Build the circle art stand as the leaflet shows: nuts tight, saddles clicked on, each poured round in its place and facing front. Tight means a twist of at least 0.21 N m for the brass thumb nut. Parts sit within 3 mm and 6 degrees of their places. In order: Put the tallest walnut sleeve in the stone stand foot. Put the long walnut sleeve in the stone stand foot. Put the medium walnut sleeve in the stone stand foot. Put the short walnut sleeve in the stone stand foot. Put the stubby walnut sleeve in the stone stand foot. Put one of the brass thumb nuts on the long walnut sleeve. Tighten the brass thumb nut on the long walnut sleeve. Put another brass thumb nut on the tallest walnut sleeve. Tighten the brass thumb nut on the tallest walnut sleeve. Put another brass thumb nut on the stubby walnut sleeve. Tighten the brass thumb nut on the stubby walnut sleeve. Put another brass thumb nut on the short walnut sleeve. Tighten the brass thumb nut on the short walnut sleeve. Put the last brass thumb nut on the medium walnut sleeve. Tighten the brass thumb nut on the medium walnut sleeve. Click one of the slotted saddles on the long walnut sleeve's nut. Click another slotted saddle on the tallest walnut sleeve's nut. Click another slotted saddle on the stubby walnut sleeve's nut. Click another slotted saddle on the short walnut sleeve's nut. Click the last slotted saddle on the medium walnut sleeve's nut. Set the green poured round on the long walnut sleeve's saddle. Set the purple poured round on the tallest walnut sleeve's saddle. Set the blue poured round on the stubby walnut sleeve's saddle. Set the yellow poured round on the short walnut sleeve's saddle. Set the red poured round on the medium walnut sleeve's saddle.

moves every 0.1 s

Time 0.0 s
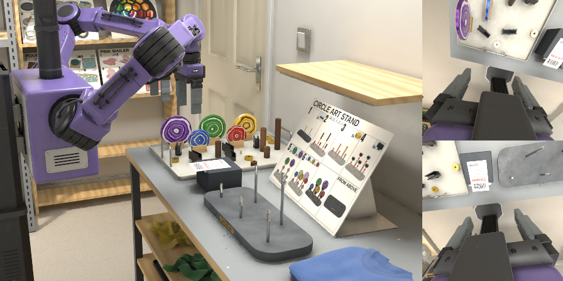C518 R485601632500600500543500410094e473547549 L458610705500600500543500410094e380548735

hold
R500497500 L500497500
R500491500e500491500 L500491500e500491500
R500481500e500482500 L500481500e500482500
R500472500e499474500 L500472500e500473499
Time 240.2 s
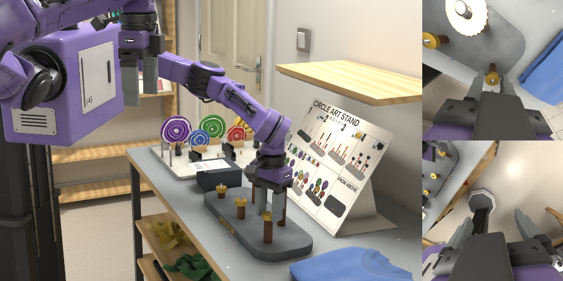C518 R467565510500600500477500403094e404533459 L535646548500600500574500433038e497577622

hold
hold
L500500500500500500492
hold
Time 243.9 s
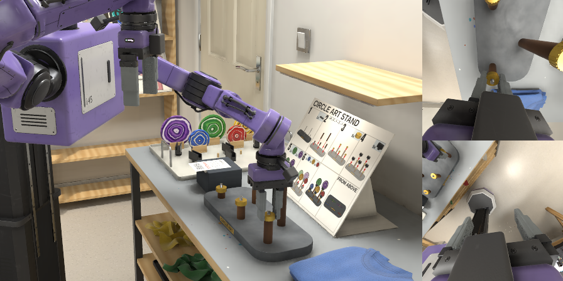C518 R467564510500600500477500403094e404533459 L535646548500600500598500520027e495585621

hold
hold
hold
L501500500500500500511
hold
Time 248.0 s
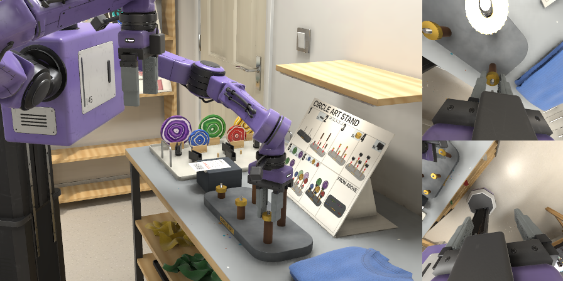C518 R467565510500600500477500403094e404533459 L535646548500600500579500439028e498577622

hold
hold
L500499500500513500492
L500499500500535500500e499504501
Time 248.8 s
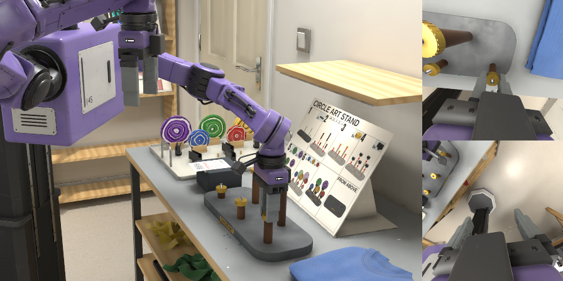C518 R467565509500600500477500403094e404533459 L535646548500600500520500402027e497579622

L500500500500573500500
L500500500500573500500e498506500
L500500501500573500500
L500500501500572500500e499505500
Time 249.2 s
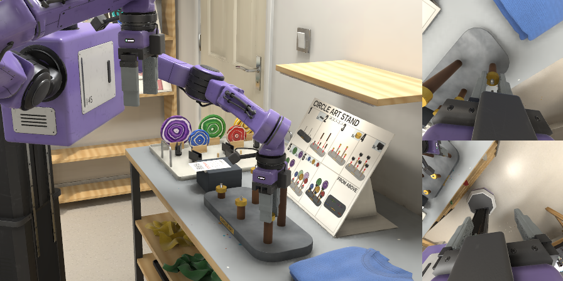C518 R467565509500600500477500403094e404533459 L535646548500600500441500419027e497580622

L500500501500573500500
L500500501500573500500e498506499
L500500501500573500500
L500500501500572500500e499504499
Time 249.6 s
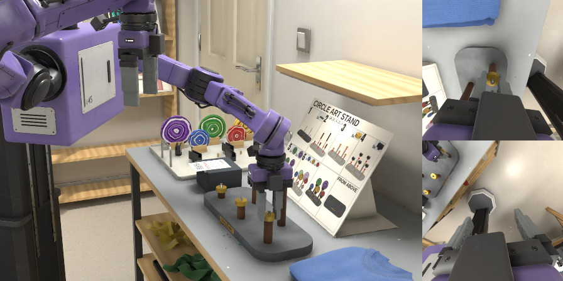C518 R467565509500600500477500403094e404533459 L535646548500600500400500490027e496582622

L500500501500572500500e499504499
L501500501500572500500
L501500501500573500500e498504499
L501500501500573500500
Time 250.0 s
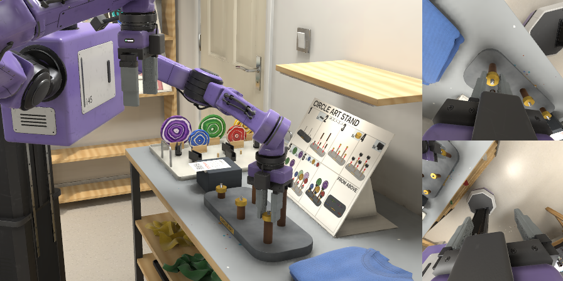C518 R467565509500600500477500403094e404533459 L535646548500600500426500567027e496583622

L501500501500573500500e498504499
L501500501500573500500
L501500501500572500500e498504499
L501500501500572500500
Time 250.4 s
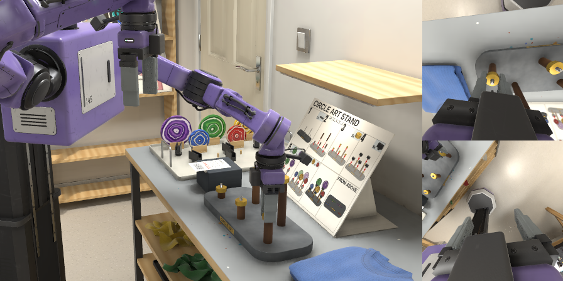C518 R467565509500600500477500403094e404533459 L535646548500600500490500599027e495584622

L501500501500572500500e498504500
L501500500500573500500
L501500500500573500500e498503500
L501500500500573500500
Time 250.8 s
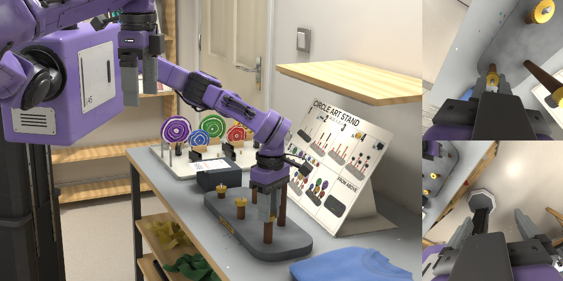C518 R467565510500600500477500403094e404533459 L535646548500600500574500567027e495584621

L501500500500560500500
L501500500500538500500e499502500
hold
hold
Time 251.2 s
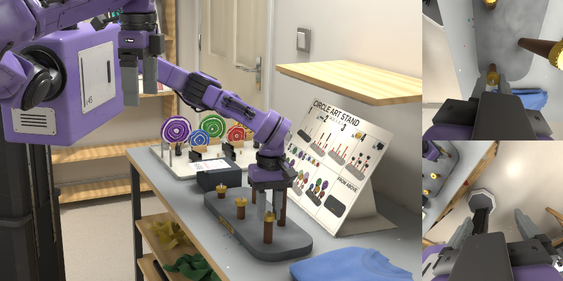C518 R467565510500600500477500403094e404533459 L535646548500600500598500519027e495585621

hold
hold
L501500500500500500511
hold
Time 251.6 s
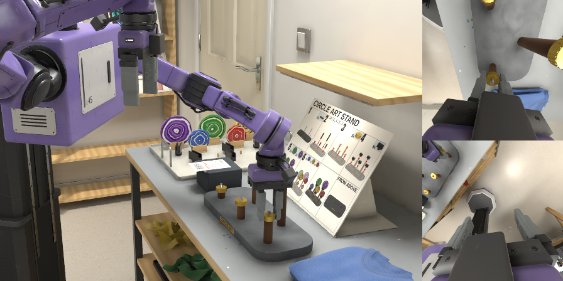C518 R467564510500600500477500403094e404533459 L535646548500600500598500518038e495585621

hold
hold
L499500500500488500500
L499499500500467500500
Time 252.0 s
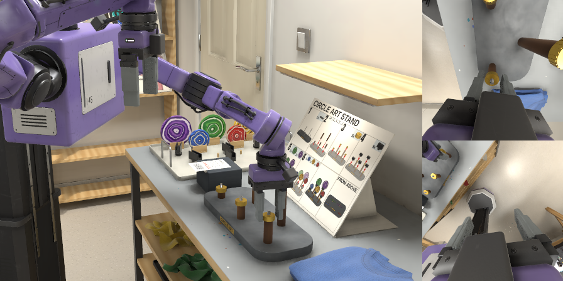C518 R467565510500600500477500403094e404533459 L535647548500600500597500524038e495585621

L500499500500447500500e500498502
L500500500500436500500
L500500500500433500500e500499501
L500500500500432500500
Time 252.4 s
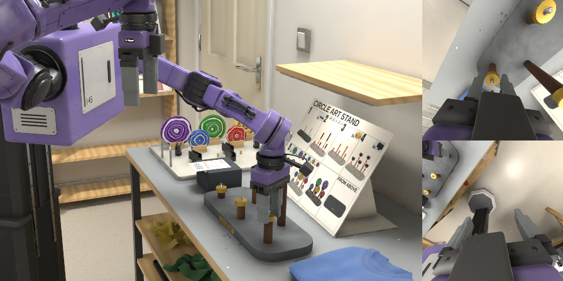C518 R467565510500600500477500403094e404533459 L535646548500600500558500582038e495584621

L500499500500432499500e501499501
L500500500500432500500
L500500500500432500500e500500500
L500500501500432500500
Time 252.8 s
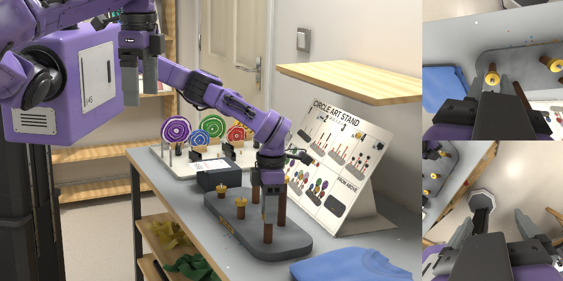C518 R467565510500600500477500403094e404533459 L535646548500600500483500599038e495583622

L500500500500432500500e500499500
L499500500500432500500
L499500500500432500500e501499498
L500500500500432500500
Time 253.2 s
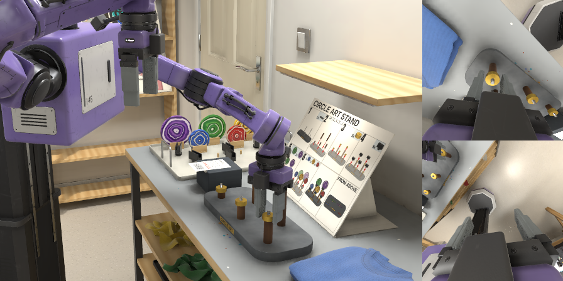C518 R467565510500600500477500403094e404533459 L535646548500600500418500558038e496583622

L500500500500432500500e501498499
L500499500500432500500
L500499500500432500500e500498501
L500500500500432501500
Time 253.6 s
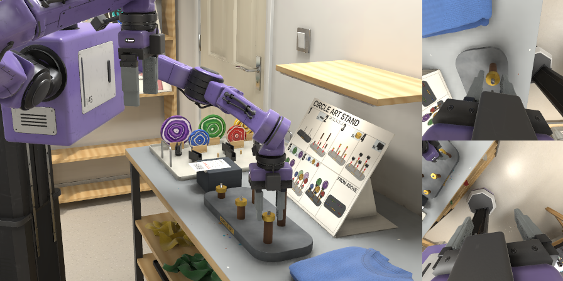C518 R467565510500600500477500403094e404533459 L535646548501600500400501493038e496581622

L500500500500432501500e499499500
L500500500500432500500
L500500501500432500500
L500500501500432500500e502496501
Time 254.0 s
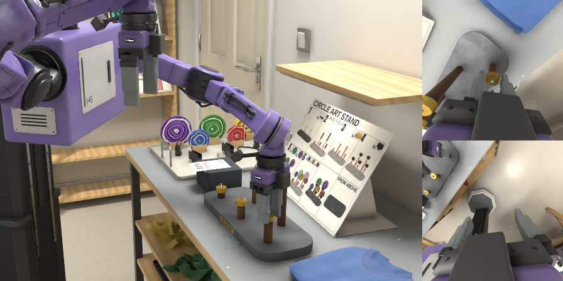C518 R467565509500600500477500403094e404533459 L535647548500600500442500418038e496580622

L500499501500432500500
L500500500500432500500e500499500
L500500500500443500500
L500500500500464500500
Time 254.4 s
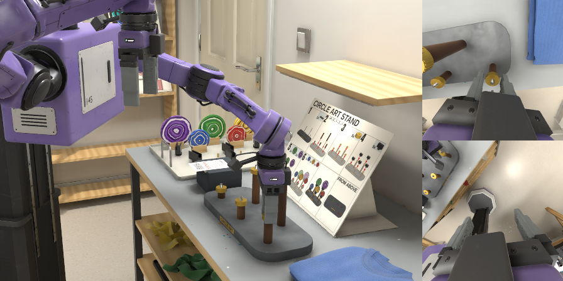C518 R467565510500600500477500403094e404533459 L535647548500600500511500401038e497579622

hold
hold
L500500500500500500492
hold
hold
